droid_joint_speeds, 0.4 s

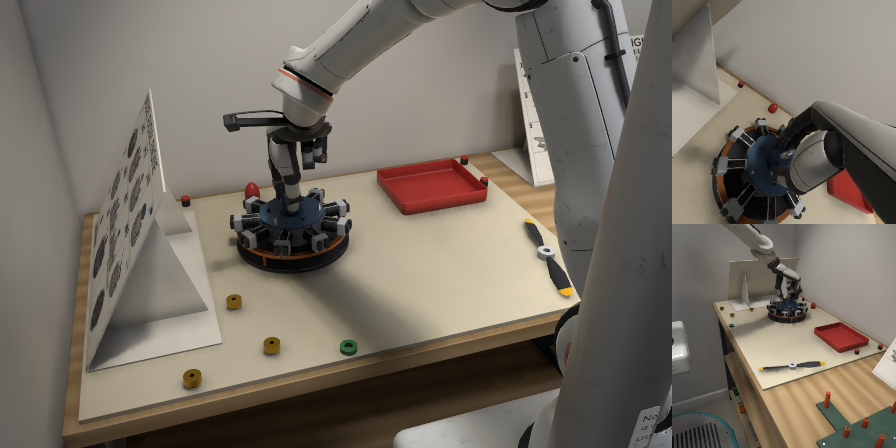R joints -19 22 104 -46 27 48, 699 179 107, 2 -2 -100, 100 -7 3, 29, tips 21 40 176, 33 90 178, 8 90 178, -14 61 80, -31 60 72. Torso joints 508. Base. Camera -248 370 628, 82 -24 -52, -29 -96 -2

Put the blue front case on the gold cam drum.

[0.00, 0.00, 0.00, 0.00, 0.00, 0.00, 0.75, -0.006, -0.065, 0.018, 0.006, 0.044, 0.013, 0.001, 0.029, 0.009, 0.000, 0.000, 0.000, 0.000, 0.000, 0.000, 0.000, 0.000, 0.000, 0.000]
